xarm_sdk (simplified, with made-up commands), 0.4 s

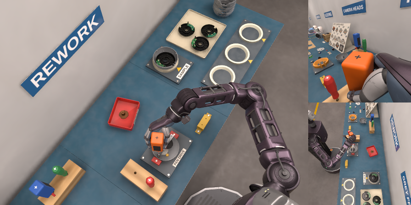R 451 -3 240, -43 60 -67, 80 60 3, 36, tips 13 15 105, 18 64 105, 4 64 105, -11 63 102, -23 63 92. Base. Camera 254 180 1177, 31 -29 -91, -76 -65 -4
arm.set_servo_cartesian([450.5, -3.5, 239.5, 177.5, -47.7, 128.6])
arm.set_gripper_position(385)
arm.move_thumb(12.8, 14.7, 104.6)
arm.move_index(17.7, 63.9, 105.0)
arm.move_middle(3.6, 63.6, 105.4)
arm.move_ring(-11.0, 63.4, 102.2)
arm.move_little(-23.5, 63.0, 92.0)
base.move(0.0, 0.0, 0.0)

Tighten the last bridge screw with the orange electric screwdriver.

arm.set_servo_cartesian([450.0, -3.3, 232.7, 177.5, -47.7, 128.7])
arm.set_gripper_position(230)
arm.move_thumb(14.8, 40.8, 98.0)
arm.move_index(17.4, 50.7, 102.2)
arm.move_middle(3.8, 55.6, 103.4)
arm.move_ring(-10.6, 59.6, 101.4)
arm.move_little(-23.8, 62.4, 92.0)
